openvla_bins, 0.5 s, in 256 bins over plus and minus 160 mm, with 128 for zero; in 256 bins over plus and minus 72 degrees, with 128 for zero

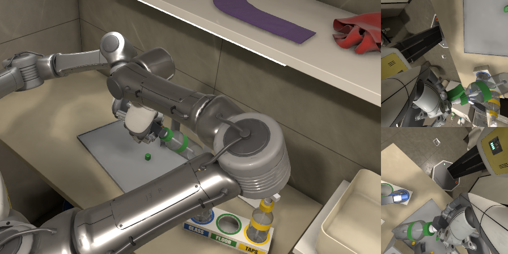R -92 4 1032, 20 16 97, -61 79 -1, 17, tips 16 32 134, 26 65 135, 7 66 135, -11 47 60. L -109 -10 1061, 78 58 -24, 60 -80 3, 6, tips 16 -35 134, 17 -66 136, 7 -48 68, -11 -47 60. Base. Camera 976, 10 -77 -63

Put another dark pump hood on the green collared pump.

134 132 124 127 129 128 4 127 126 130 128 129 128 128 129 129 128 128 128 123 125 132 128 127 128 0 128 129 129 127 126 130 128 128 128 128 128 128 128 128 128
